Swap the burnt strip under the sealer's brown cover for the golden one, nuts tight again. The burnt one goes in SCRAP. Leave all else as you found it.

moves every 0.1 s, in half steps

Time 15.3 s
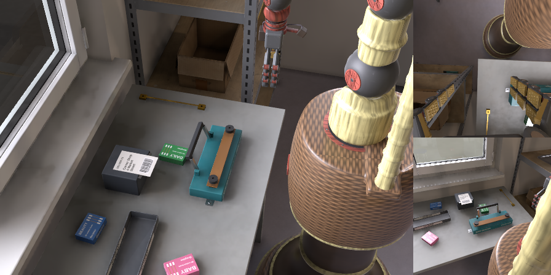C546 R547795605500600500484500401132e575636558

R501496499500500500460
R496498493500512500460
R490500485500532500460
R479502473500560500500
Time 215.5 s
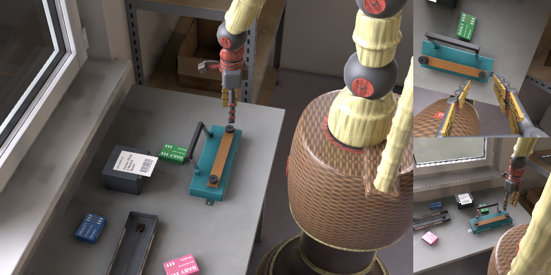C546 R513798568500600501489499599060e554637545

R501408499499438499500
R500434500499454499500
R500466500499474499500
hold
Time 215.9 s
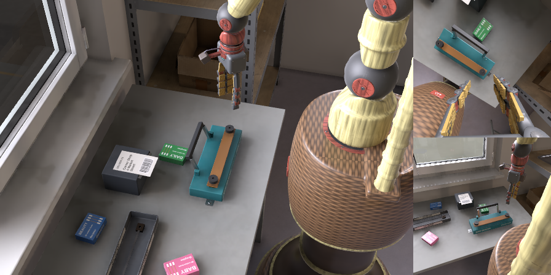C546 R513787568499600500462499592060e564630539

hold
R503498500
hold
hold
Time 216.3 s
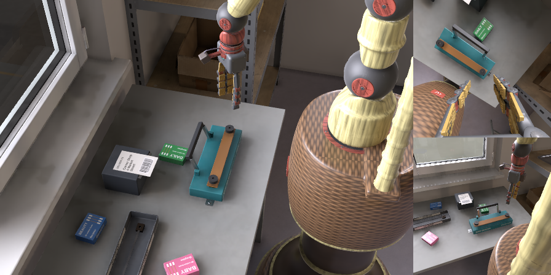C546 R513787568500600500462500592060e564630539

hold
hold
hold
hold
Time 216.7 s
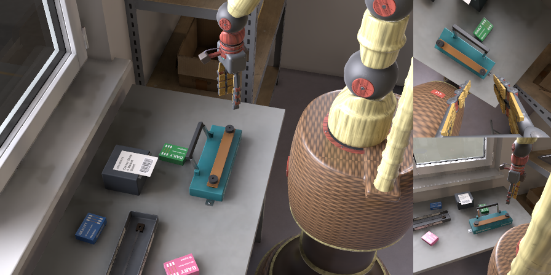C546 R513787568500600500462500592060e564630539

hold
hold
hold
hold
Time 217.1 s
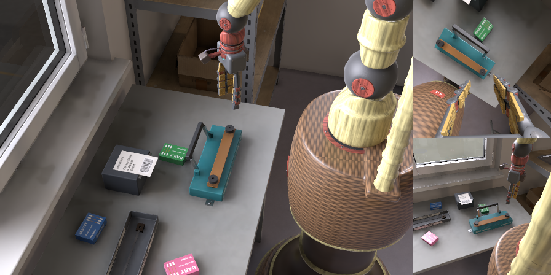C546 R513787568500600500462500592060e564630539

done
